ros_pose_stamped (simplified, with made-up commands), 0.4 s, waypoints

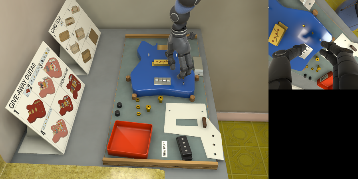R 698 -224 121, -3 2 -100, -78 63 3, 45, tips 0 -34 176, 15 33 178, -15 33 178. Base. Camera 490 762 911, 29 -68 -67, -93 -35 -5
pose: {position: {x: 0.6977, y: -0.2240, z: 0.1209}, orientation: {x: 0.432, y: -0.902, z: -0.015, w: 0.009}}
gripper: {position: 0.0446}
thumb: {thumb_x: 0.0000, thumb_y: -0.0343, thumb_z: 0.1765}
index: {index_x: 0.0152, index_y: 0.0331, index_z: 0.1779}
middle: {middle_x: -0.0152, middle_y: 0.0326, middle_z: 0.1782}
base: {forward: 0.0000, left: 0.0000, turn_left: 0.000}

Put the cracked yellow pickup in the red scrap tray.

pose: {position: {x: 0.7723, y: -0.3048, z: 0.1207}, orientation: {x: 0.223, y: -0.975, z: -0.014, w: 0.005}}
gripper: {position: 0.0444}
thumb: {thumb_x: 0.0000, thumb_y: -0.0338, thumb_z: 0.1769}
index: {index_x: 0.0152, index_y: 0.0332, index_z: 0.1779}
middle: {middle_x: -0.0152, middle_y: 0.0320, middle_z: 0.1783}
